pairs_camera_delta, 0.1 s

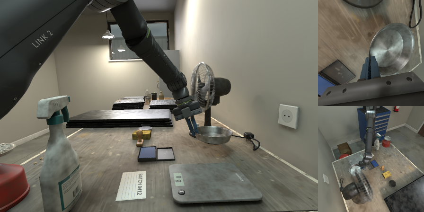R 151 110 642, 35 93 5, 90 -33 -28, 4. Camera 291, -3 -99 -14

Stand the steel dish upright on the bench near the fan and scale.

position x=+18 y=+31 z=+7 rotation rx=+0.1 ry=+0.1 rz=-0.6 grip=-4
